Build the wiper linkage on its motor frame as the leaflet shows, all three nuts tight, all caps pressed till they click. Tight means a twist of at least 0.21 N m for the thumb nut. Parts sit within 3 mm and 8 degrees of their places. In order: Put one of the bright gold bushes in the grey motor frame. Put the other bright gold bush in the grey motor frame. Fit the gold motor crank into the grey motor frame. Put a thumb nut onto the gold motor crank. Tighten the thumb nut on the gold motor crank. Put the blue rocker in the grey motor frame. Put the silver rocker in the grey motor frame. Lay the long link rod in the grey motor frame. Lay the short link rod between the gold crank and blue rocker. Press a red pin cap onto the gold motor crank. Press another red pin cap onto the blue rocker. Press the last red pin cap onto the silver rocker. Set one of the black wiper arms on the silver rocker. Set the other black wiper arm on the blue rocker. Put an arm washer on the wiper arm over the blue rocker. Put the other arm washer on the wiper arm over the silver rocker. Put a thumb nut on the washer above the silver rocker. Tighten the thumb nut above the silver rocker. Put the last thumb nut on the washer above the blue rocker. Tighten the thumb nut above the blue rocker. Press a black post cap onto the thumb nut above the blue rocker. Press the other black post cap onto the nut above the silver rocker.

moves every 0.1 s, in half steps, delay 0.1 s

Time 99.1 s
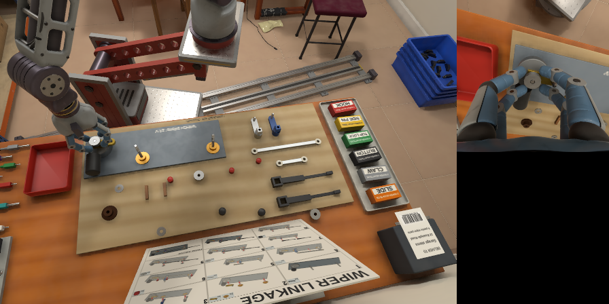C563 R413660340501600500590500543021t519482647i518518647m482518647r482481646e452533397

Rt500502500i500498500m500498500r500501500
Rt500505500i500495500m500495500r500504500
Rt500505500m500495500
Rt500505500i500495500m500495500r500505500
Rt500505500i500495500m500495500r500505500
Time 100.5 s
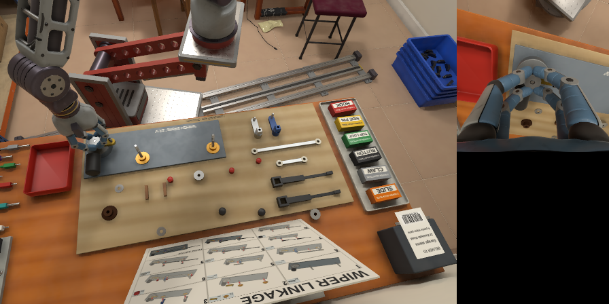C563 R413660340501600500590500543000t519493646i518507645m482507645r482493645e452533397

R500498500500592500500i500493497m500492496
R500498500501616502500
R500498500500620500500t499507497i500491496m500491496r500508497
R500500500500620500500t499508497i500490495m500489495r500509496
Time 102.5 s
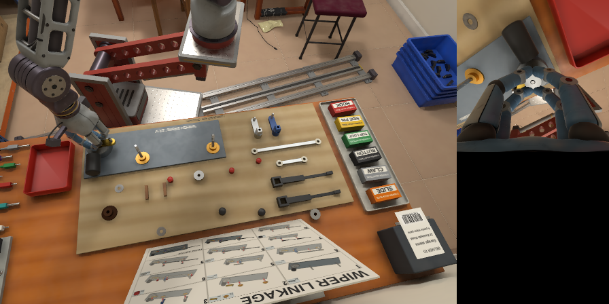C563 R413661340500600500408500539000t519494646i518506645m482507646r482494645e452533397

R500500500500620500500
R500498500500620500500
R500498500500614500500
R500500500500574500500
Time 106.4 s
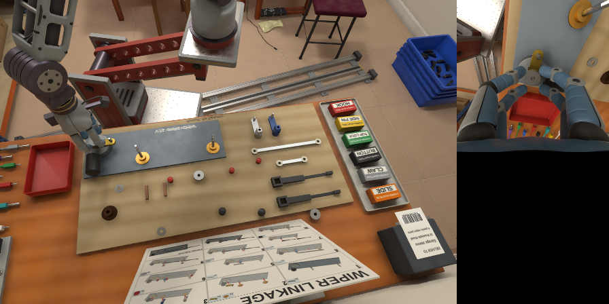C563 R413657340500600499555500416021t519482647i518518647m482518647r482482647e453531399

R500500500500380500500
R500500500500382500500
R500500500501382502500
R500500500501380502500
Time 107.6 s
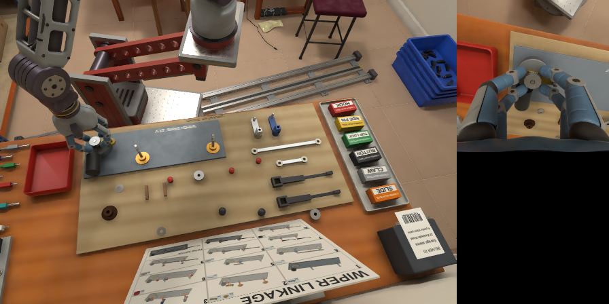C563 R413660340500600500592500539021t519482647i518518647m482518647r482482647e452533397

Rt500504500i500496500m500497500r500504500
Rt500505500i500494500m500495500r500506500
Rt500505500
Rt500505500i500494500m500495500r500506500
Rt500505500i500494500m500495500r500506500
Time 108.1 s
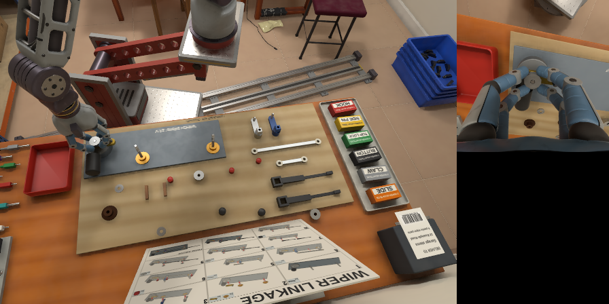C563 R413660340500600500592500539011t519487647i518513647m482514647r482487647e452533397

Rt500505500i500494500m500495500r500506500
Rt500500499i500498499m500495500r500502499
Rt500504498i500494497m500496498r500506497
Rt500509496i500487494m500489495r500513494
Rt500512495i500484493m500487493r500516493
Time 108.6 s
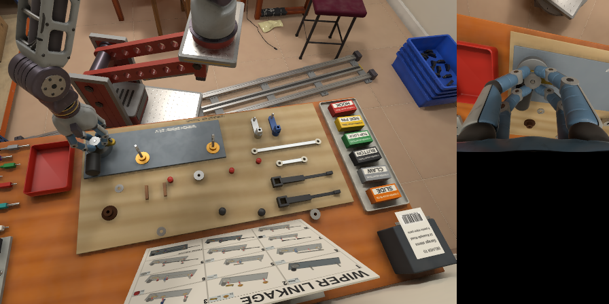C563 R413660340500600500592500539005t519489647i518510647m482510647r482490647e453533397

R500500500500526500500
R500500500500572500500
R500498500500608500500m500490496
R500498500500622500500i500487493m500489495r500513493
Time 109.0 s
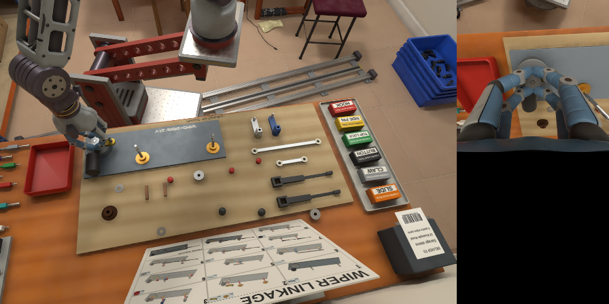C563 R413661340500600500600500507000t519494645i518506646m482507645r482494646e452533397

R500500500500624500500t499509496i500485492m500487494r500515492
R500500500500622500500t499510495i500483491m500485493r500517491
R500498500500622500500t499510495i500483491m500484492r500518491
R500498500500624500500
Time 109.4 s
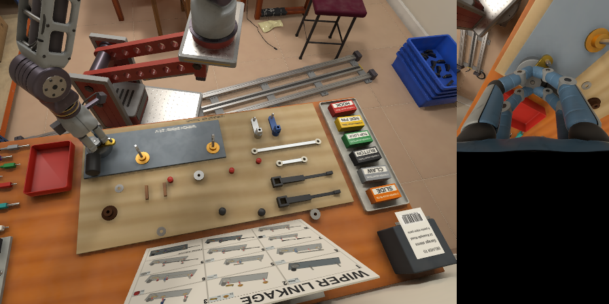C563 R413661340500600500569500428000t519495644i518504645m482506645r482494646e452533397

R500498500500624500500
R501498502500622500500
R501498502499622498500
R500498500499624498500
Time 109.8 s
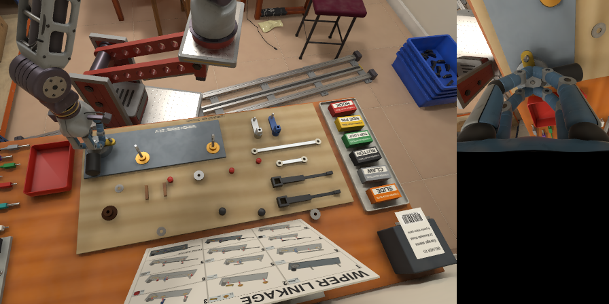C563 R413661340500600500489500401000t519496644i518504645m482505644r482496645e452533397

R500498500500624500500
R500498500500622500500
R500498500500622500500
R500498500500624500500
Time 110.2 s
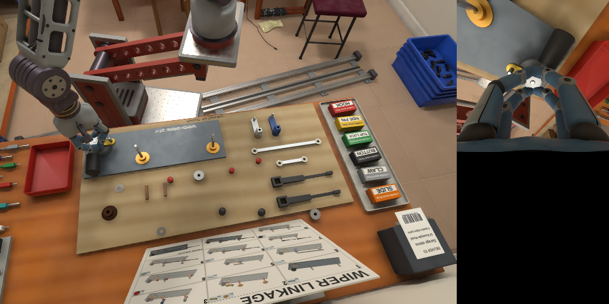C563 R413661340500600500416500445000t519496644i518504645m482505644r482496645e452533397

R500498500500624500500
R500498500500622500500
R500498500500622500500
R500498500500624500500
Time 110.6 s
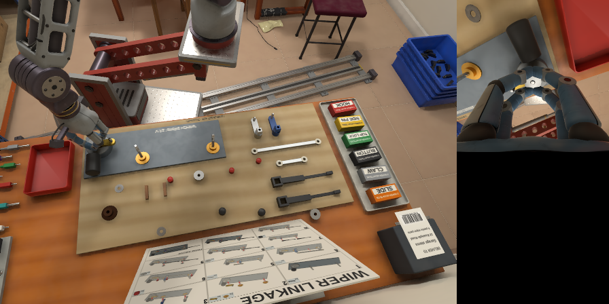C563 R413661340500600500404500530000t519496644i518504645m482505644r482496645e452533397

R500498500500624500500
R500498500500622500500t499507496i500486493m500488494r500514493
R500498500500622500500t499506498i500490495m500491496r500510495
R500498500500624500500t499507497i500489494m500489495r500510494
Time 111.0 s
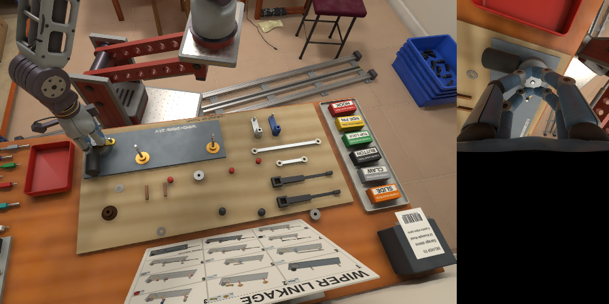C563 R413661340500600500462500592000t519494645i518502644m482506645r482498645e452533397

R500496500500598500500t499510496m500486494r500510495
R500498500500552500500t499512494i500489494m500483492r500510494
R500498500i500489494m500482491
Ri500487493m500483492r500512493
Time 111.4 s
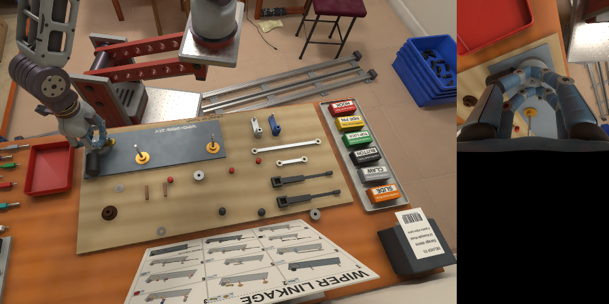C563 R413661340500600499515501599000t519494645i518501644m482507645r482500644e452533397

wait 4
R500496500
hold
hold
Rt499509495i500490494m500486493r500509494
Rt499501498i500501498m500496497r500499498
Rt499491501i500513502m500507501r500486502
Rt499489502i500518503m500511502r500482503
Rt499489502i500521504m500512502r500479504
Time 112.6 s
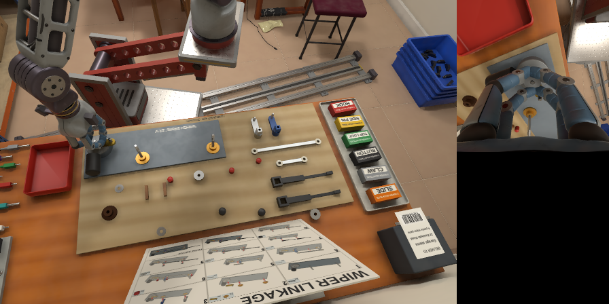C563 R413661340501600500515500599000t519491645i518500643m482508645r482500643e452533397

Ri500524505r500476505
Rt500498500i500520503r500475505
R500502500i500505501m500501500r500488502
R501494502i500497500m500499500r500501500
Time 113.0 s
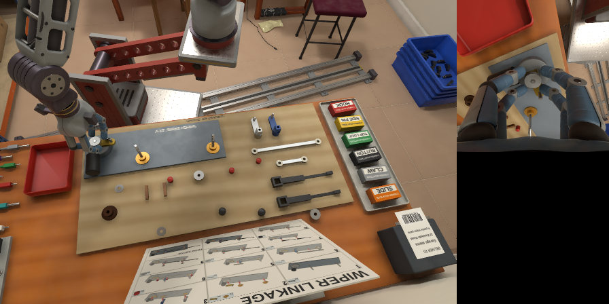C563 R413660340500600499516501599025t518481647i518522647m482519647r482479647e452533397

R501482502t500501500i500494500r500506500
R500478500500476500500i500495499r500507499
R500488500500434500500
R500496500500402500500
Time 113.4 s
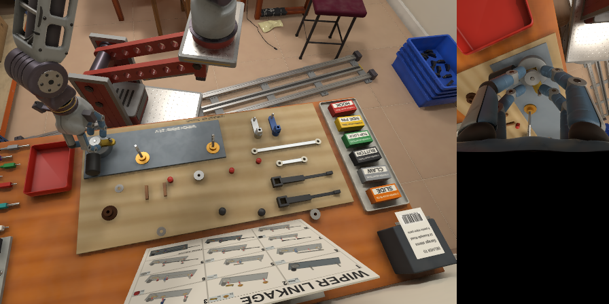C563 R413657340500600500510500599022t518482647i518519647m482518647r482480647e453532399

R500500500500390500500
R500500500500388500500
R500500500500388500500
R500500500500390500500
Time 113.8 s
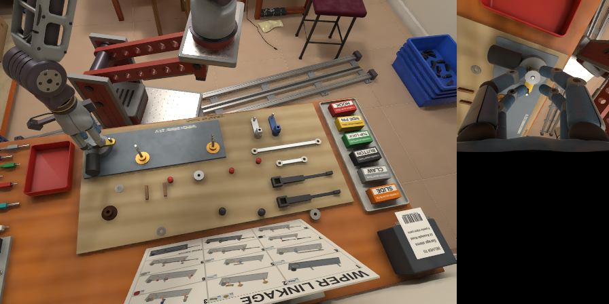C563 R413657340500600500440500580020t518482647i518518646m482518647r482482647e453531399

R500500500500390500500
R500500500500388500500
R500500500500388500500
R500500500500388500500
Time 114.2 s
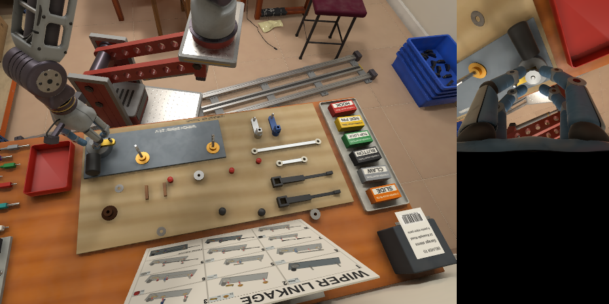C563 R413657340500600500401500513020t518482647i518518646m482518647r482482647e453531399

R500500500500388500500
R500500500500390500500
R500500500500390500500
R500500500500388500500
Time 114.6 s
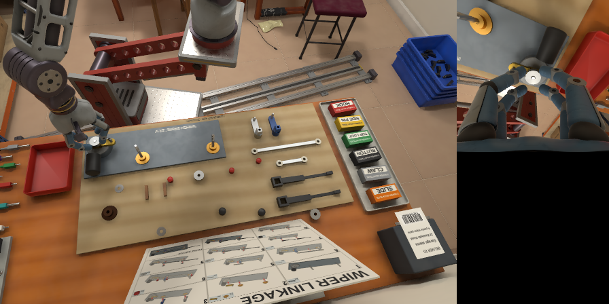C563 R413657340500600500421500438020t518482647i518518646m482518647r482482647e453531399

R500500500500388500500
R500504500500412500500
R500510500500454500500
R500514500
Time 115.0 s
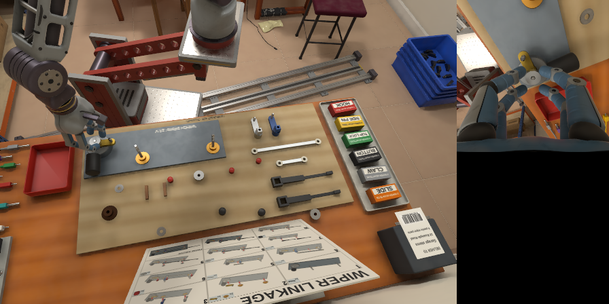C563 R413657340500600500484500401020t518482647i518518646m482518647r482482647e453531399

R500516500
R500514500
hold
R500502500
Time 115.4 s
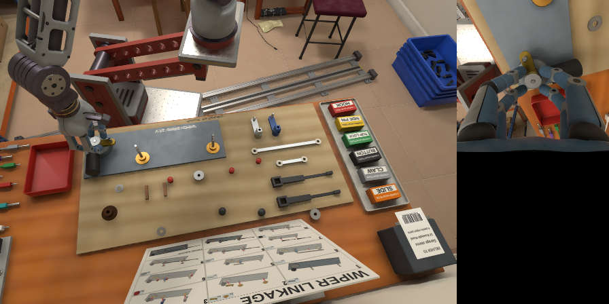C563 R413660340500600500490500401020t518482647i518518646m482518647r482482647e453533397

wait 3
Rt500502500i500499500m500498500r500502500
Rt500506500i500495500m500494500r500505500
hold
Rt500506500i500495500m500494500r500505500
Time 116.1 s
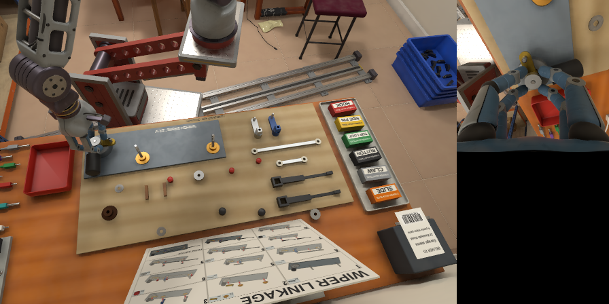C563 R413660340500600500489500401015t518486647i518516647m482515647r482484647e453533397

Rt500506500i500495500m500494500r500505500
Rt500506500i500495500m500494500r500505500
Rt500506500i500495500m500494500r500501500
Rt500503498i500496498m500494497r500505498
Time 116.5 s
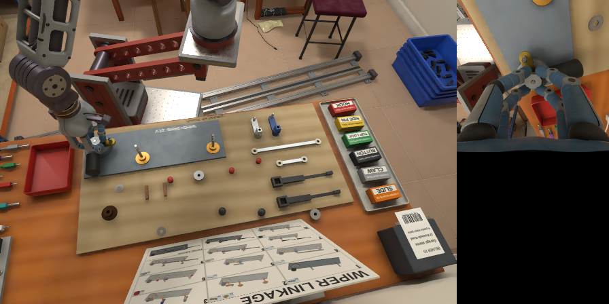C563 R413660340500600500489500401004t518492647i518511647m482510648r482488647e453533397

Rt500508495i500489494m500487493r500513494
Rt500512493i500483491m500481489r500520490
R500500500500508500500t500513493i500484492m500480489r500520490
R500498500500550500500r500515493
R500498500500596500500i500487494m500481491r500512494
